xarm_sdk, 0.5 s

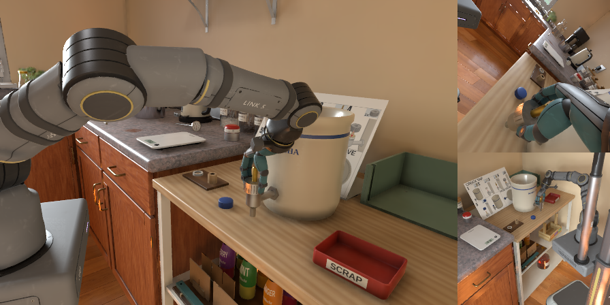R 531 18 953, 1 0 -100, -11 99 0, 38, tips 13 14 105, 20 65 105, 6 64 105. Base. Camera 257 -520 1203, 35 89 -28, 93 -35 3
arm.set_servo_cartesian([530.7, 18.1, 952.5, 180.0, 0.5, -173.6])
arm.set_gripper_position(406)
arm.move_thumb(13.5, 13.5, 104.6)
arm.move_index(20.4, 64.9, 105.2)
arm.move_middle(5.6, 64.3, 105.4)
base.move(0.0, 0.0, 0.0)

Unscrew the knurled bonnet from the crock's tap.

arm.set_servo_cartesian([529.9, 16.8, 952.1, 180.1, 0.0, -152.3])
arm.set_gripper_position(253)
arm.move_thumb(14.6, 39.8, 97.5)
arm.move_index(18.6, 50.9, 102.7)
arm.move_middle(4.9, 50.6, 101.4)
